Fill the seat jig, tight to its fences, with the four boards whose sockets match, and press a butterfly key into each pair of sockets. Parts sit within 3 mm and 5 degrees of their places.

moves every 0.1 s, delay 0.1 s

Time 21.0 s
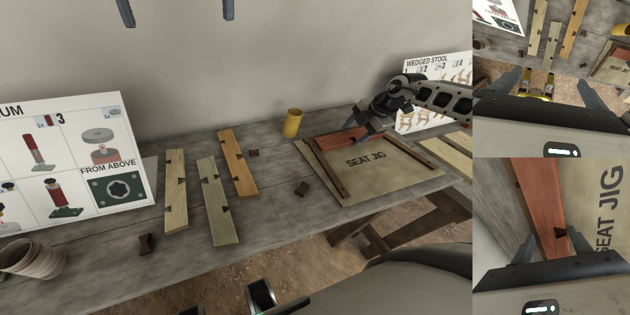C547 R606604373492597524527525407066e616537289 L485512321500600500595500530110e440473266 E482548

R472485488494509499500e500493501
R460494484496513499500
R453499481497516500500
R450501480497516501500
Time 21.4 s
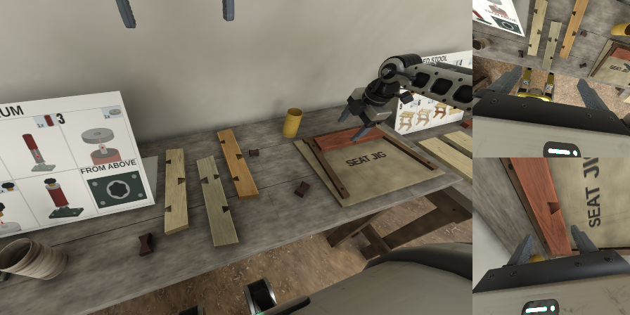C547 R594597368496599516516517403075e616535290 L485512321500600500595500530110e440473266 E482548

R449501480497516501500
R449501480497516500500
R449501480498517500500
R449500481498517501500
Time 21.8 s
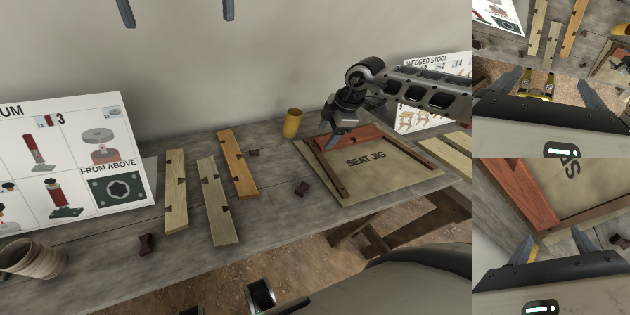C547 R572597359500599513491513401075e613537293 L485512321500600500595500530110e440473267 E482548

R450501481497516501500
R450501481497516501500e480505521
R449500480498517501500
R449500480498517501500
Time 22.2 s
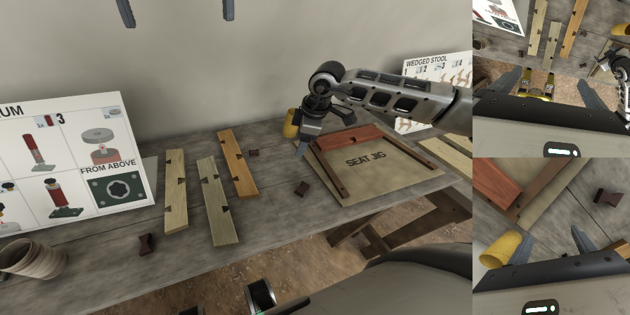C547 R546597350502600509464509407075e603540304 L485512321500600500595500530110e440473266 E482548

R449501480498516501500
R449501481498516501500
R449501481498516501500
R449501481498517501500
